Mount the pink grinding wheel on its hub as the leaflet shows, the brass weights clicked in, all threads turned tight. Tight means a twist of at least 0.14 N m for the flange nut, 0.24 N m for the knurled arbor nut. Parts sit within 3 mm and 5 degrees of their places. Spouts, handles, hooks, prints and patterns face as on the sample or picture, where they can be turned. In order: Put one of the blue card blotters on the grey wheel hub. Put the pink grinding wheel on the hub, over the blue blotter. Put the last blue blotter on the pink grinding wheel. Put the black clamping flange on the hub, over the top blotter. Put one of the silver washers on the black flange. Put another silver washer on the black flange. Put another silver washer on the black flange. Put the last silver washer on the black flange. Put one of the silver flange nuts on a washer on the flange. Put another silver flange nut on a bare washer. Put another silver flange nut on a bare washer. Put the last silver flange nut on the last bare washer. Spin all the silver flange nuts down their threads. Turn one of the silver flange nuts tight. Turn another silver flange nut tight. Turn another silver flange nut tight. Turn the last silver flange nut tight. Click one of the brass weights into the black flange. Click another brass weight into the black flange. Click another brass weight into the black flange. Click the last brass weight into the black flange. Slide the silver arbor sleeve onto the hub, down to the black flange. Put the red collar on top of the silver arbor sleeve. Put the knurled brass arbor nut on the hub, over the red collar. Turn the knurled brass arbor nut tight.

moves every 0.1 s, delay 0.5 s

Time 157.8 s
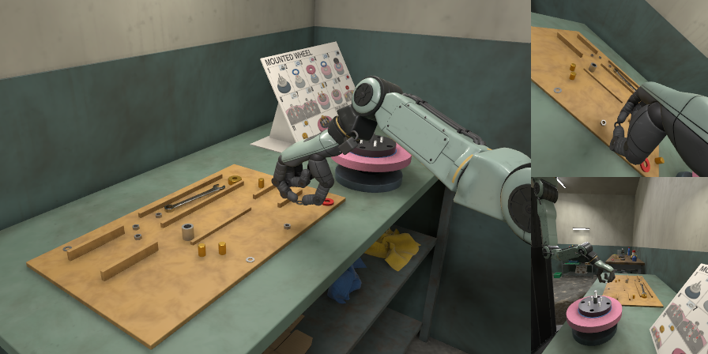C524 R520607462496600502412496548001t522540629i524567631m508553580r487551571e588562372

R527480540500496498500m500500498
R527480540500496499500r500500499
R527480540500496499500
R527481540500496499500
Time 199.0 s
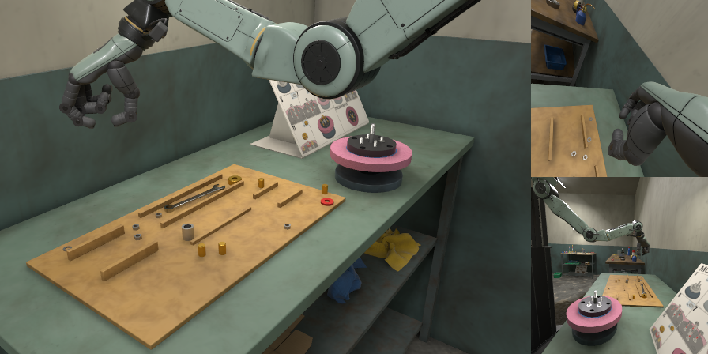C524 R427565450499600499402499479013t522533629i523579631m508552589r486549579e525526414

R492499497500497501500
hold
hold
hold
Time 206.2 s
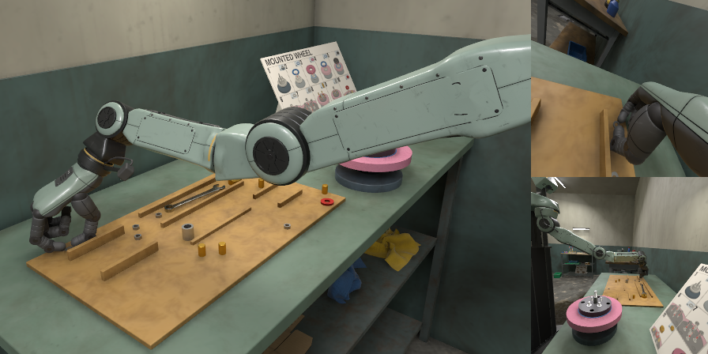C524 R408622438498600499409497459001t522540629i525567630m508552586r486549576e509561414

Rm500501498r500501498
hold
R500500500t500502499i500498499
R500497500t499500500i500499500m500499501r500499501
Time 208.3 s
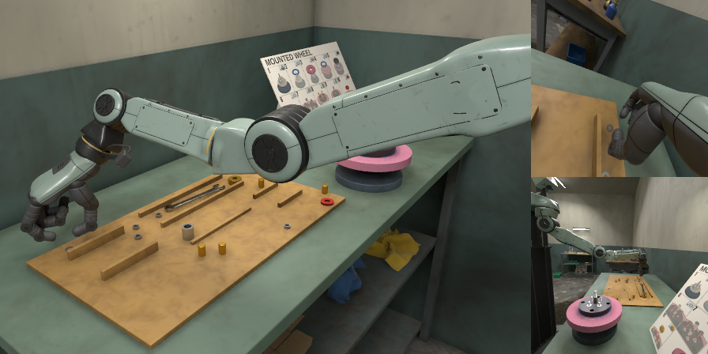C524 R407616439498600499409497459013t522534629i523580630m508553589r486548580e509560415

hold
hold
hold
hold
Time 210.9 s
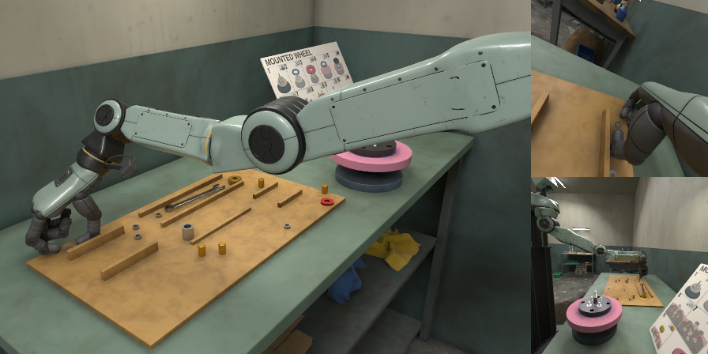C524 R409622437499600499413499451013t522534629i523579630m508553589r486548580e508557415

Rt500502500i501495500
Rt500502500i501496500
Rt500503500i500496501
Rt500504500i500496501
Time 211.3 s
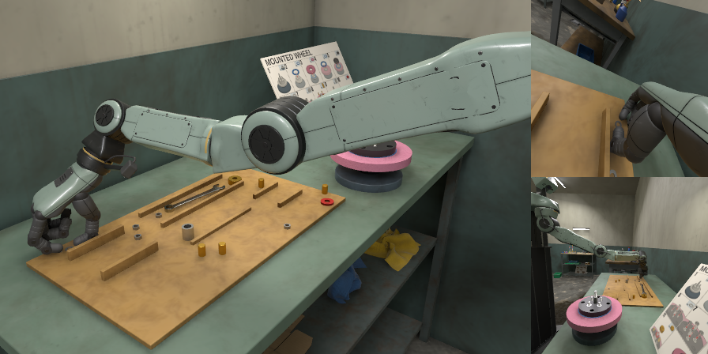C524 R409622438499600499413499451006t522538629i524574630m508553589r486548580e508557415

Rt500499500i499500500
Rt500502498i500499498m500500499r500500499
Rt501503498i501498498m500500496r500500496
Rt501504499i501497499
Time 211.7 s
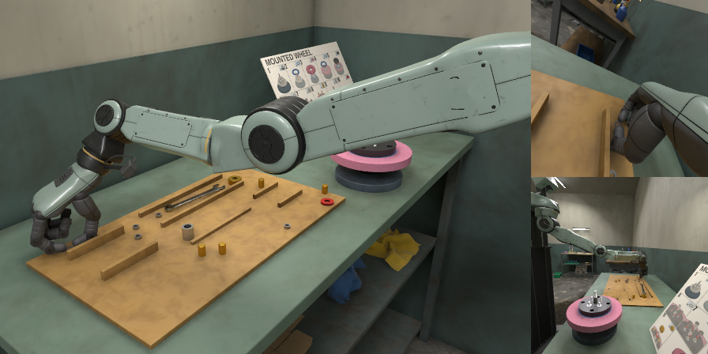C524 R409622438499600499413499451001t522540628i525569630m508553589r486548580e508557415

Rm500500496r500500496
Rt500504499m500500496r500500497
Rm500500496r500500497
Rm500500496r500501497
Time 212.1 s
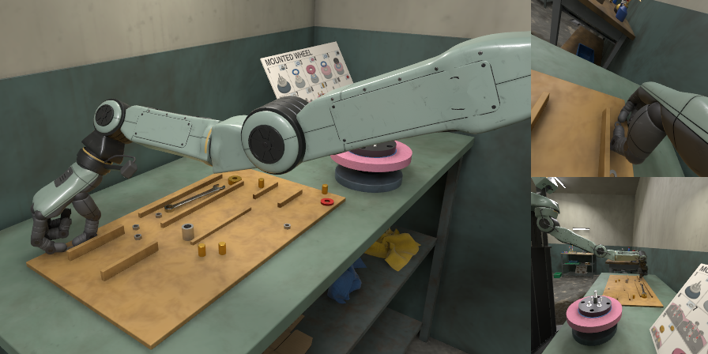C524 R409622438499600499413499451001t522540628i525569630m508553589r486548579e508557415

hold
Rm500500497r500501497
hold
hold
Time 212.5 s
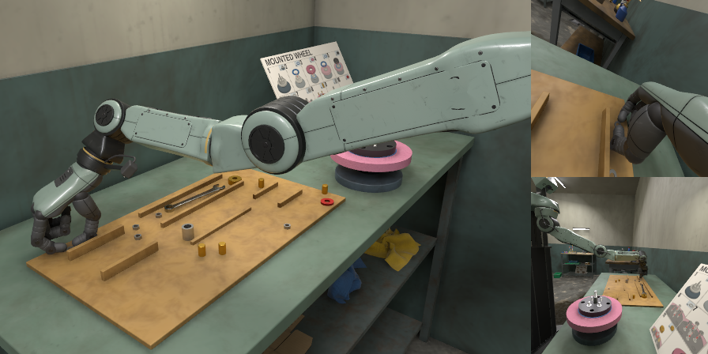C524 R409622438499600499413499451001t522541629i525569630m508553583r487548574e508557415

R501495500r500501499
R503489502500501499500
R509484506500502500500
R516481509500504500500
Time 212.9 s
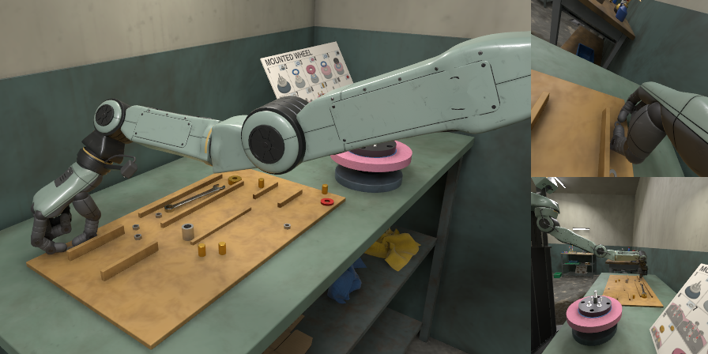C524 R409622438499600499413499451001t522541629i525569630m508553579r486550571e508557415

R520482510500505500500
R525485514500506500500
R531489518500508499500
R537490521500510499500
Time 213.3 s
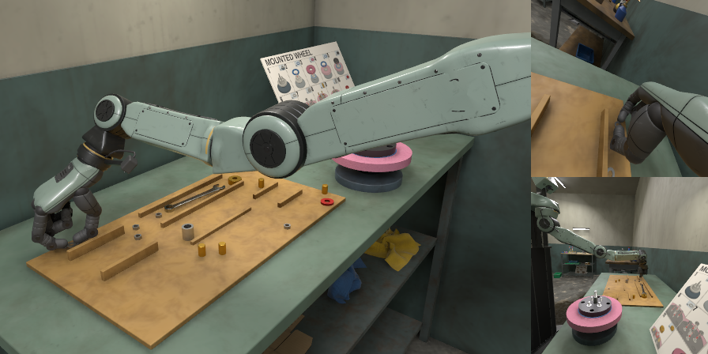C524 R410619438499600500412499452001t522541629i525569631m508553578r486551569e509558415

R542491523500511499500
R546493525499512499500
R547494527499512499500
R547494527500512499500
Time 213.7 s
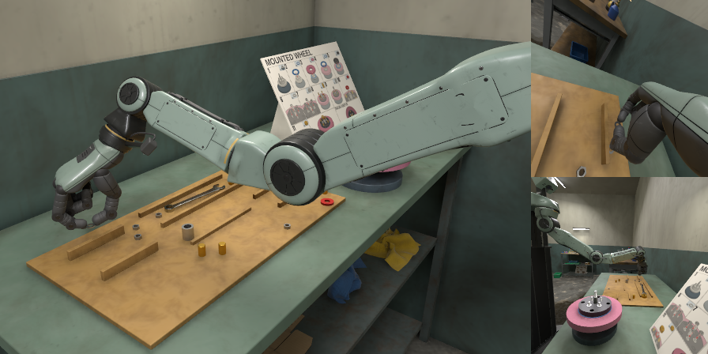C524 R420612444499600500408499460001t522541629i525569631m508553578r486551569e516570415

R547493526500512499500
R547493526500512499500
R546494527500512499500
R547494527500512499500
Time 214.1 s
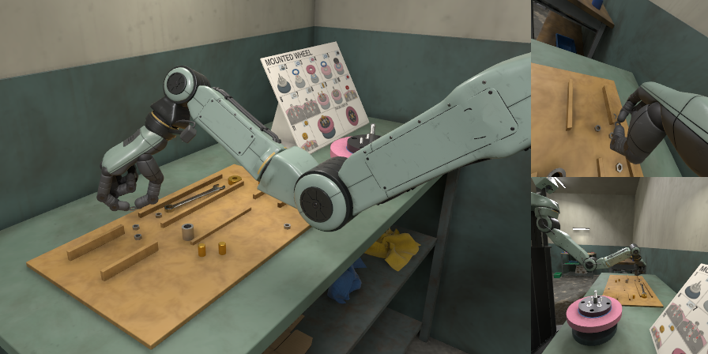C524 R439608454499600500403499477001t522541629i525569631m508553578r486551569e528582416

R547494527499512499500
R547493527499512499500
R547493526500512499500
R546493526500512499500
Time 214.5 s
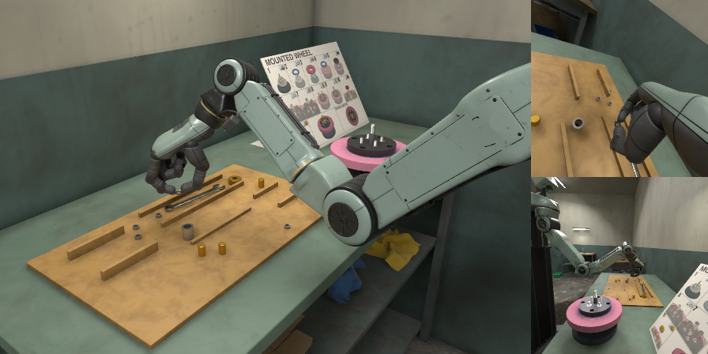C524 R459605466499600501400499495001t522541629i525569631m508553578r486551569e541590418

R546494527500512499500
R547493527500512499500
R547493526500512499500
R546493527500513499500
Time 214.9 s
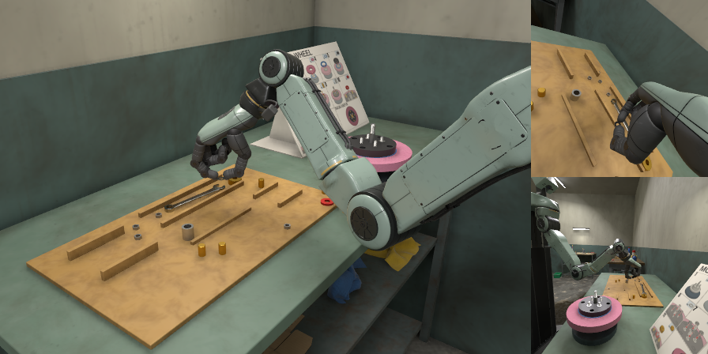C524 R480602478499600500401499514001t522541629i525569631m508553578r486551569e551594421

R546494527500513499500
R546494526500512499500
R546493526500512500500
R546493526501512500500
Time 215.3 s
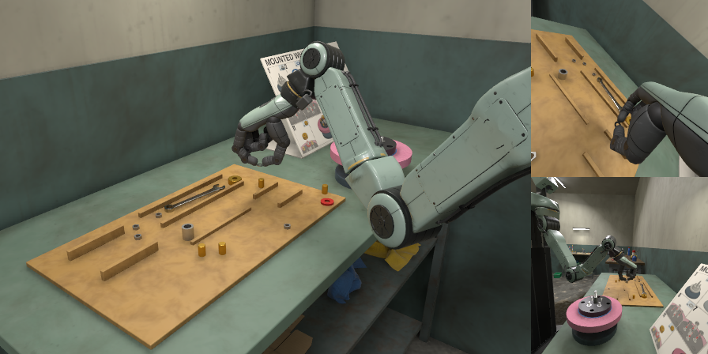C524 R501599490499600500405499532001t522541629i525569631m508553578r486551569e560596424

R546493526501512499500
R546494526500512499500
R546494526500512499500
R545494526500512499500
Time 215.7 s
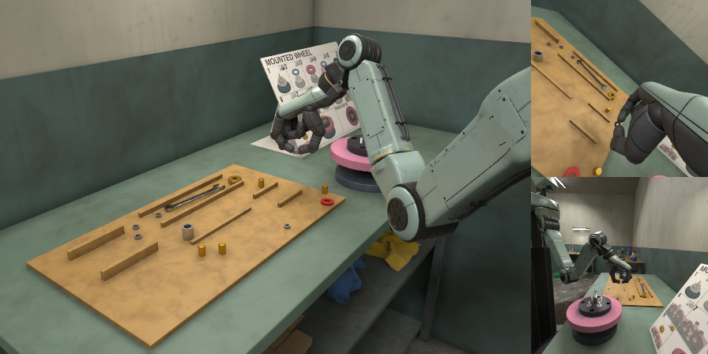C524 R522597501500600500413500550001t522541629i525569631m508553578r486551569e569595428

R541494523500511499500
R535495519500509500500
R523496513501506500500
R513498507501504499500
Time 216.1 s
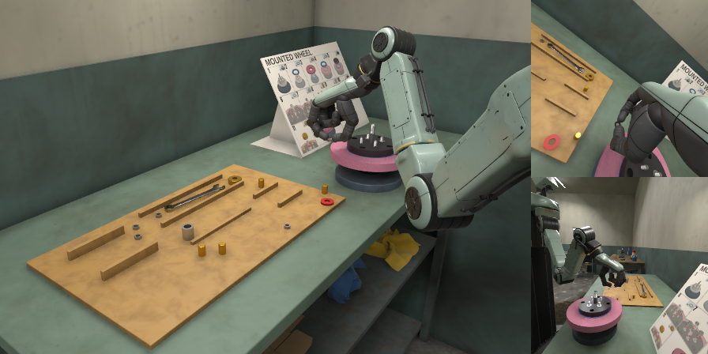C524 R540594512500600500423500563001t522541629i525569631m508553578r486551569e578593433

hold
hold
hold
R500500500
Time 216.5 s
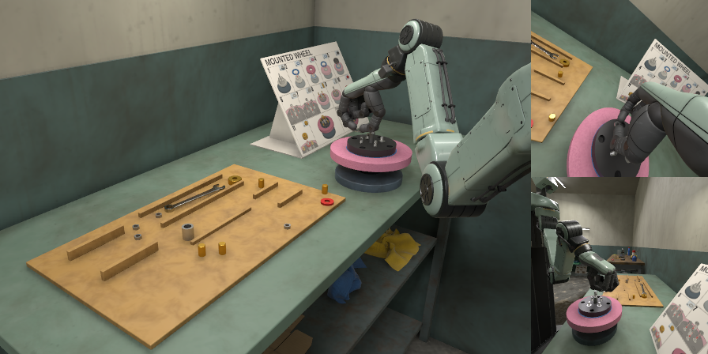C524 R558592522499600499434500575001t522541629i525569631m508553578r486551569e585590438

hold
hold
hold
R500503501
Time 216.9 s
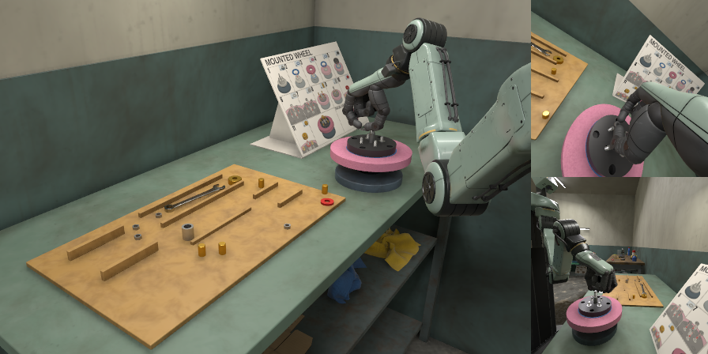C524 R562591524500600500437500578001t522541629i525569631m508553578r486551569e587590438

R500506501t502503498i500496498
R500509501
R500510501
R500509500t500503499i500497499
R500507500t499502499i500498499m500500501r500500501
R499505500m500500502r500499502
R499504500m500500503r500499503
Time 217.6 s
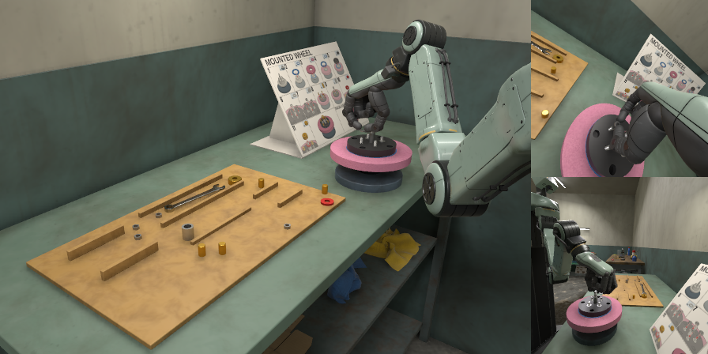C524 R562592524500600500437500578001t522541629i525569631m508553578r486551569e587590438

hold
hold
Rt500503499i500497498
Ri500497499
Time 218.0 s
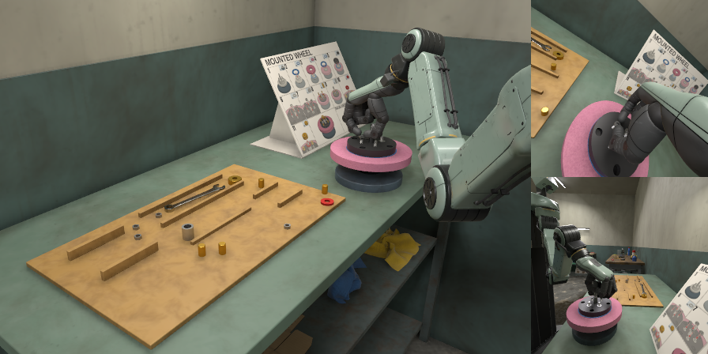C524 R562596525500600500437500578001t523540629i524568631m508553578r486551569e587591436

R500500500t500502499i500498499
Rt500501500i500499500
Rt500499500i500501500
hold
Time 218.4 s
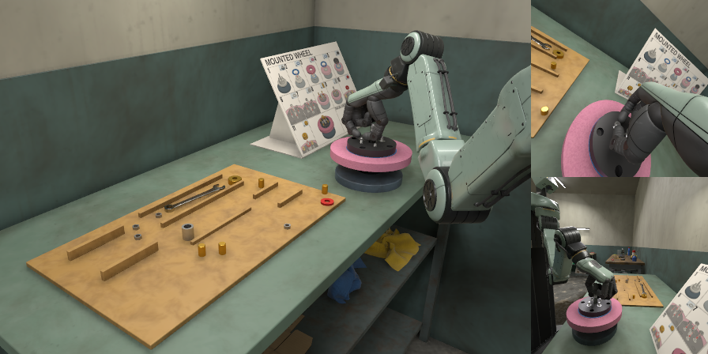C524 R561597525500600500437500578001t523540629i524568631m508553581r486550572e587592436

Rt500498500i500502500
hold
Rt500496500i499503500
Rt500495500i499507500m500500502r500499502
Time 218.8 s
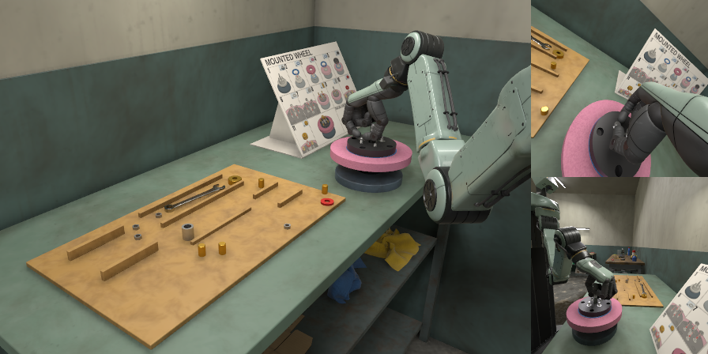C524 R561597525500600500437500578001t523540629i524568631m508553581r486550572e587592436

Rt500497500r500499505
Rm500500506r500499505
Rt500501500m500500506r500500504
Rr500500503
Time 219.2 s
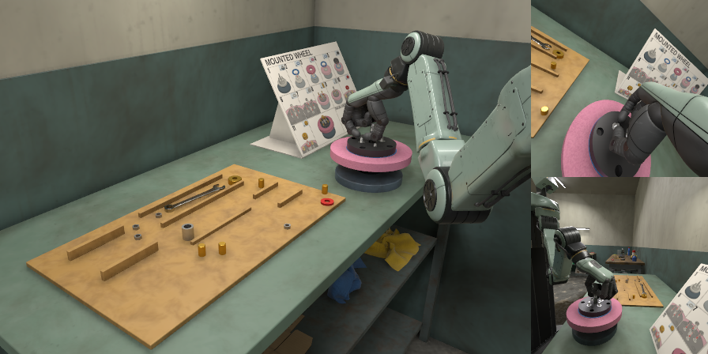C524 R562597525500600500437500578004t522538629i524570631m508553581r486550572e587592436

Rm500500503
hold
hold
R495498497500498500500t500498500i500502500
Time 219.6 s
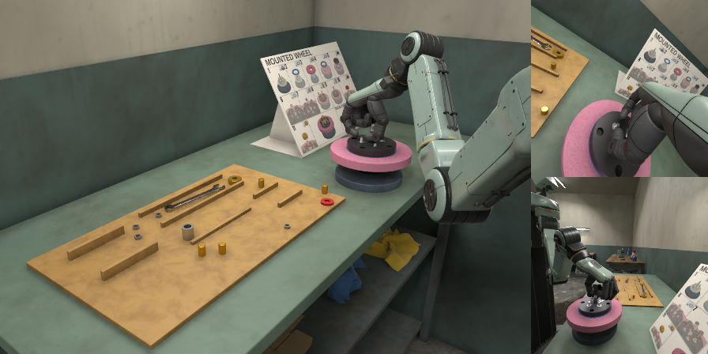C524 R562597525500600500437500578010t522535629i523577631m508553585r487548577e587592436

R488496493500496500500
R476497488500492500500
R464500482500488500500
R456503478501485499500
R453505475501484499500
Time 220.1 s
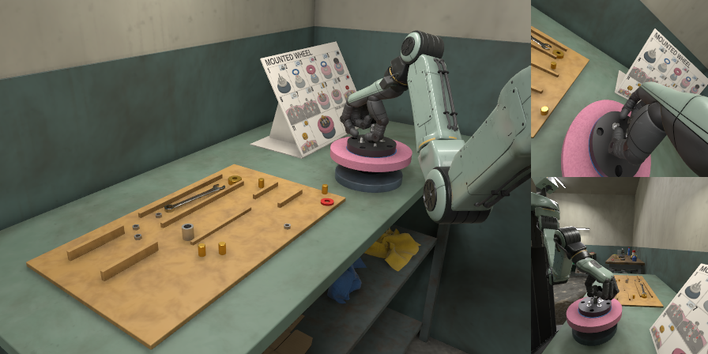C524 R561597524500600500437500577010t522536629i523577631m508553590r486548579e587592436

R452506475501484500500
R453506476501484500500
R452506475501484500500
R452506475501484500500
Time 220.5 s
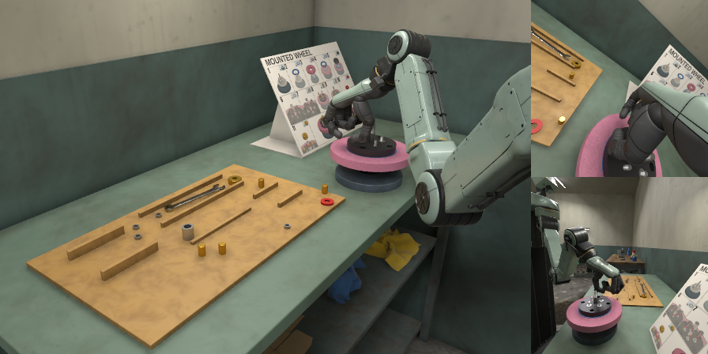C524 R551596519500600501428500569012t522534629i523579631m508553590r486548579e583593435

R452506475501484500500
R452506475501484501500
R453507476501484501500
R453506476501484501500
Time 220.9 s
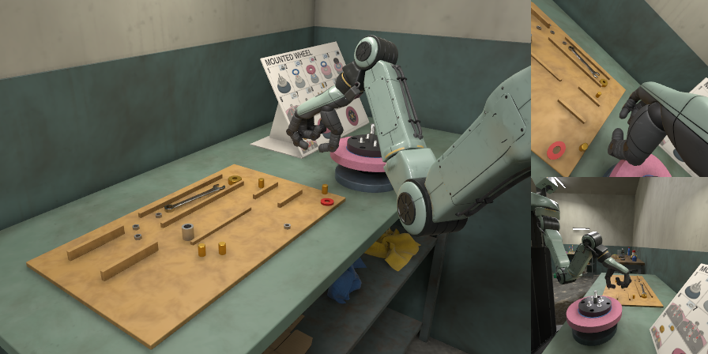C524 R527599507502600503411500547012t522534629i523579631m508553590r486548579e574595431

R452506475501483501500
R452506475501483501500
R453506476501484501500
R453506476502484501500
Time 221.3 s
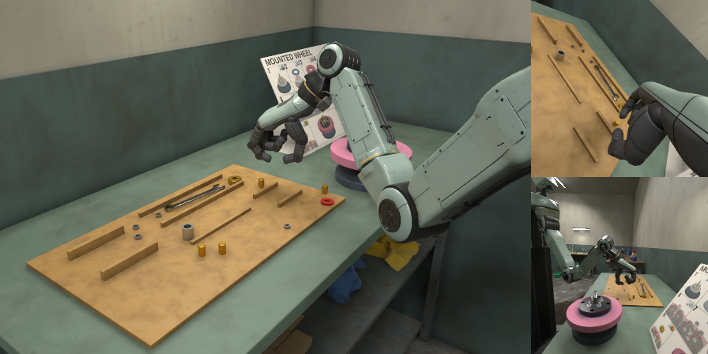C524 R506602496501600506403499523012t522534629i523579631m508553590r486548579e565595427

R453506475502484501500
R452506475501484501500
R453506476501484501500
R453506476501484502500
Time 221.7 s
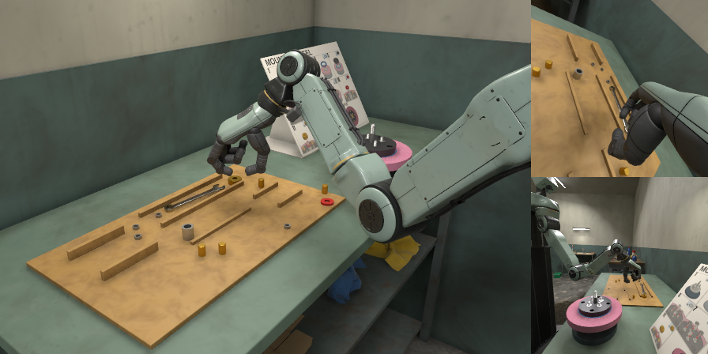C524 R487605486499600507400499500012t522534629i523579631m508553590r486548579e555593425

R453506476501484502500
R453505476501485502500
R453506476501485502500
R454507477501484502500
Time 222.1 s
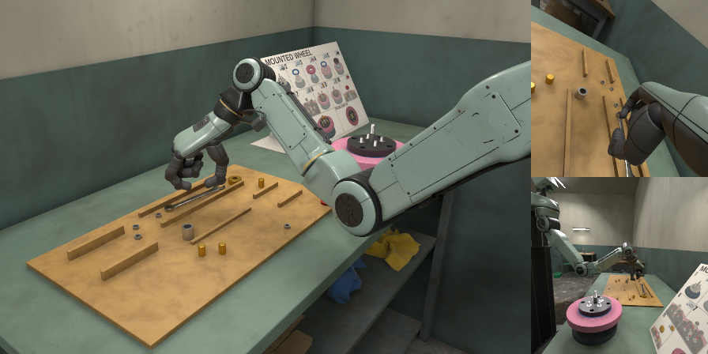C524 R463608474497600509404499472012t522534629i523579631m508553590r486548579e544589423

R459507480501486502500
R466507483501489502500
R475508488501492501500
R484508492500494501500
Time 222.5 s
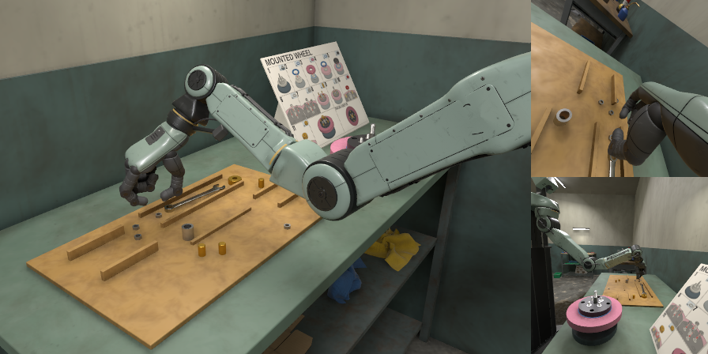C524 R442611463493599509414498450012t522534629i523579631m508553590r486548579e532581423

R492505497
R497502500
hold
hold
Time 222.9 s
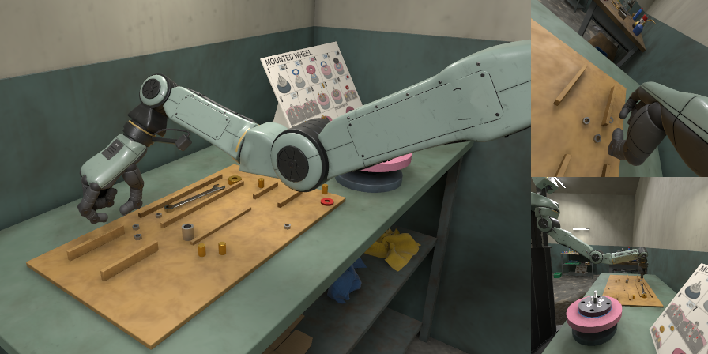C524 R426614454490599508424498435012t522534629i523579631m508553590r486548579e519568422

hold
hold
hold
R502502499
R504506497501500500500
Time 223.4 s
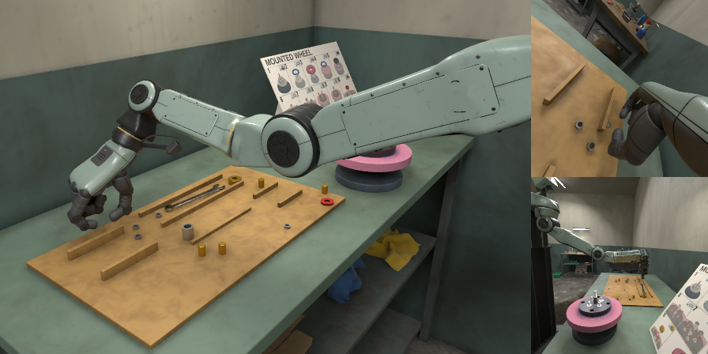C524 R421617452489599508428497431012t522534629i523579631m508553590r486548579e515562423

R504510496
R504512495
R503509497
R501507499
hold
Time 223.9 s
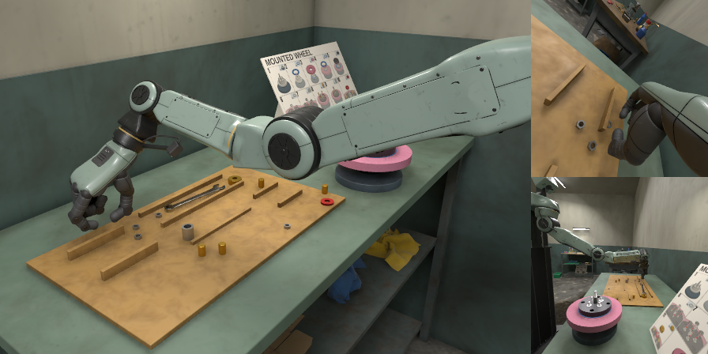C524 R421617452489599508428497431012t522534629i523579631m508553590r486548579e516563422

hold
hold
R501501501499499501500
R501502501i499501501
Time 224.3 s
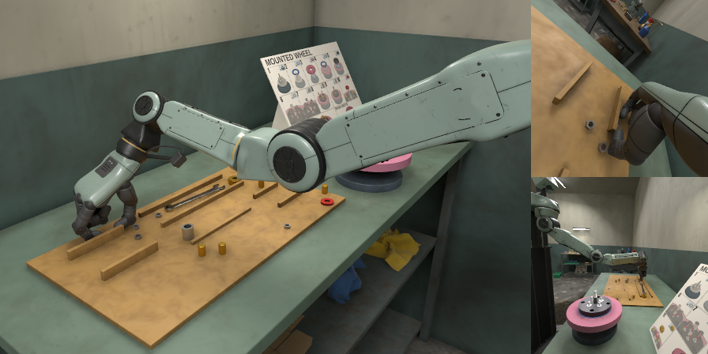C524 R423622450489599509428498431012t522534629i523579630m508553590r486548579e518567421

R500502501500500501500
hold
Rt500499500
hold
hold
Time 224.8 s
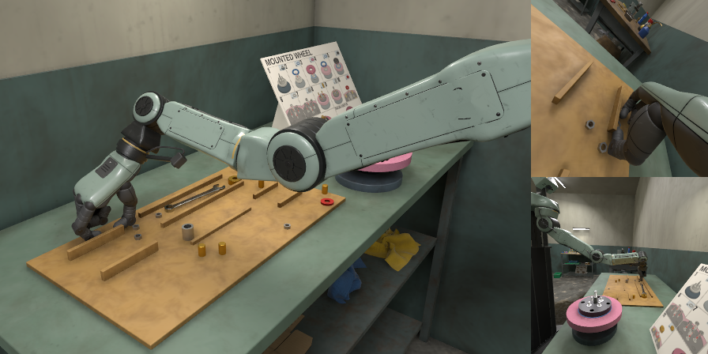C524 R423622450488599508429497430012t522534629i523579630m508553590r486548579e518567421

Rt500503500i500497500
Rt500505500i501495500
hold
Ri500496500
Ri500496501
Ri500496501
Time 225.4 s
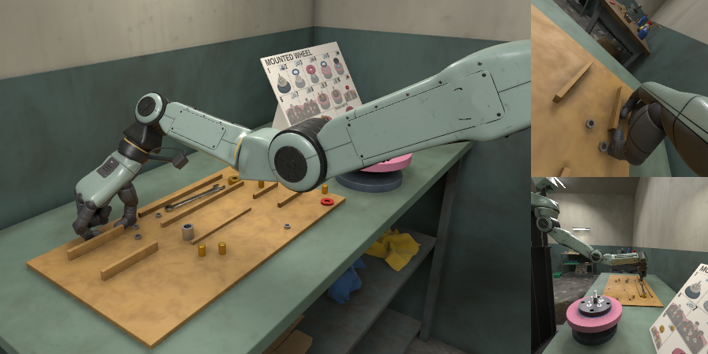C524 R423622451487599508429496430013t522533628i523579630m508553590r486548579e518567421

Rt500502501i500496501
Rt500503500i501495500
Rt500504500i501495500
Rt500504500i501495501
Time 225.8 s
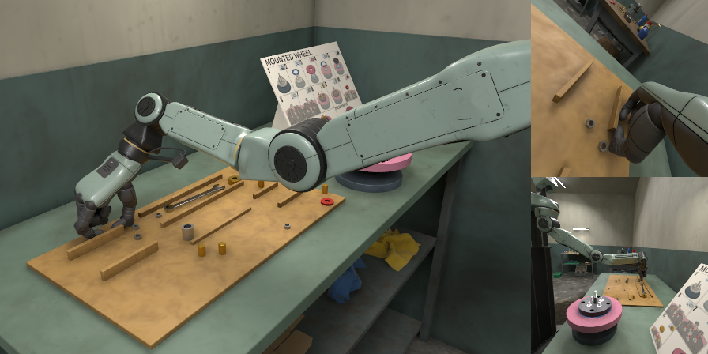C524 R423622451487599508429496430006t522538628i524574630m508553590r486548579e518567421

Rt500500499i500499500
Rt500503498i500498498m500500498r500500498
Ri500497498m500499496r500500496
R501502500t501505498
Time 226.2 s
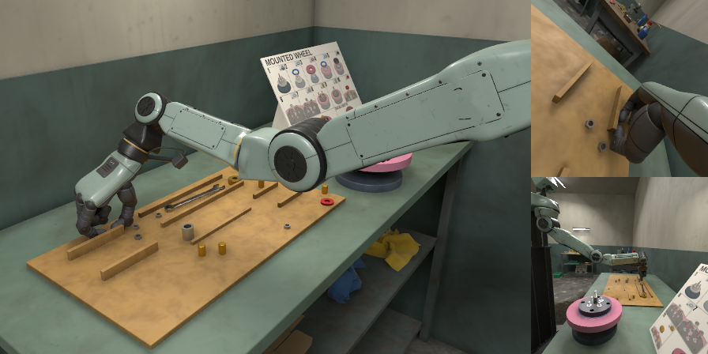C524 R423622451487599508429496430001t522540629i525568630m508553590r486548579e518567421

Ri501496499m500500496r500500496
Rm500500496r500500497
Rm500500496r500500497
Rm500500496r500501497
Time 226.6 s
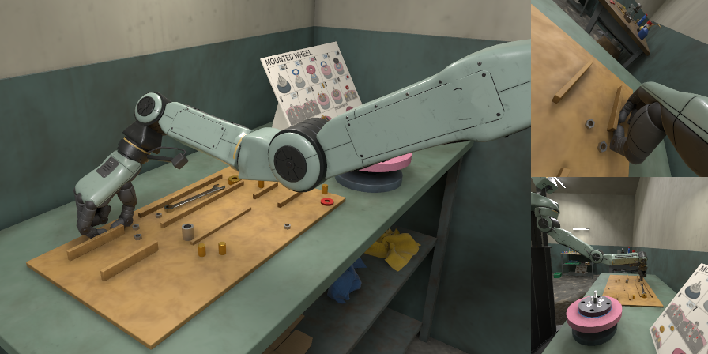C524 R423622451487599508428496430001t522540629i525568630m508553589r486549578e518567421

hold
Rm500501497r500501498
hold
R499502501m500501498r500501498
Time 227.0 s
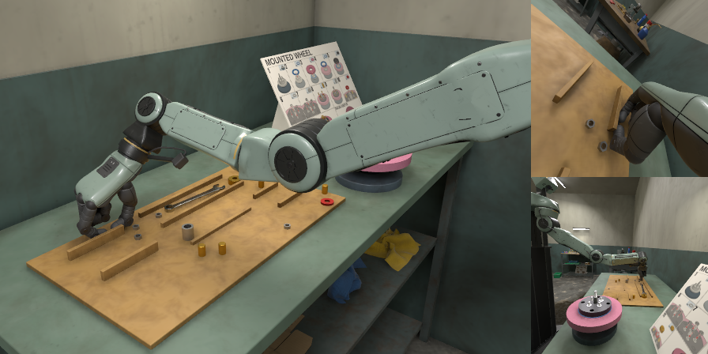C524 R423622451487599508428496430000t522541629i525568630m508552584r487549574e518567421

R497502503
R494502504
R493502504
R495502503
R498502502
